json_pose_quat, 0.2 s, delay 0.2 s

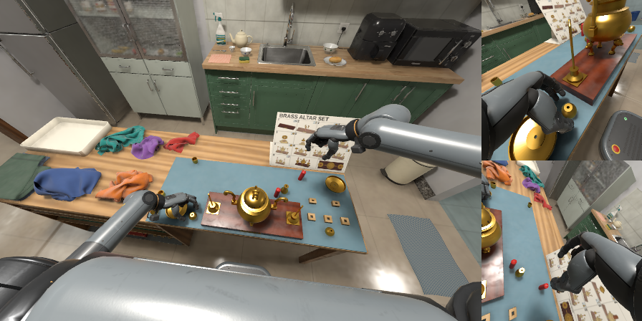R 540 -232 317, -1 0 -100, 70 71 -1, 28, tips 16 16 123, 26 77 124, 6 44 75, -13 40 66. L 348 267 55, -22 -35 -91, -85 52 1, 52, tips 17 -12 123, 27 -81 125, 6 -81 125, -13 -40 66. Base. Camera 124 8 772, 60 7 -80, 11 -99 0
{"right": {"position": [0.540, -0.232, 0.317], "rotation": [0.002, -0.378, -0.926, 0.003], "gripper": 0.028, "thumb": [0.016, 0.016, 0.123], "index": [0.026, 0.077, 0.124], "middle": [0.006, 0.044, 0.075], "ring": [-0.013, 0.040, 0.066]}, "left": {"position": [0.348, 0.267, 0.055], "rotation": [0.188, 0.478, -0.852, 0.100], "gripper": 0.052, "thumb": [0.017, -0.012, 0.123], "index": [0.027, -0.081, 0.125], "middle": [0.006, -0.081, 0.125], "ring": [-0.013, -0.040, 0.066]}, "base": [0.000, 0.000, 0.000]}

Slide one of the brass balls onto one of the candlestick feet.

{"left": {"position": [0.344, 0.258, 0.032], "rotation": [0.188, 0.478, -0.852, 0.101], "gripper": 0.043, "thumb": [0.017, -0.018, 0.123], "index": [0.027, -0.076, 0.125], "middle": [0.006, -0.076, 0.125]}}
